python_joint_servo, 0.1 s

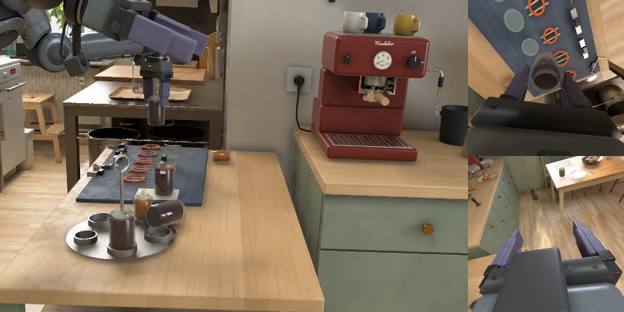R joints -7 22 -6 135 10 -59 16, 526 -291 1249, 93 -9 -36, -10 -100 1, 94. L joints 13 20 40 79 26 -103 -18, 366 646 1006, -1 0 -100, -78 62 1, 57. Torso joints 628. Base. Camera 568 -961 1302, 3 96 -28, 100 -1 4
right.servo_j([-0.130, 0.383, -0.097, 2.348, 0.178, -1.029, 0.274])
right.gripper.move(0.094)
left.servo_j([0.229, 0.346, 0.704, 1.371, 0.462, -1.793, -0.315])
left.gripper.move(0.057)
torso.move(0.628)
base.move(0.000, 0.000, 0.000)

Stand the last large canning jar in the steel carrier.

right.servo_j([-0.127, 0.382, -0.103, 2.347, 0.187, -1.028, 0.268])
left.servo_j([0.242, 0.359, 0.705, 1.351, 0.470, -1.791, -0.295])
left.gripper.move(0.053)
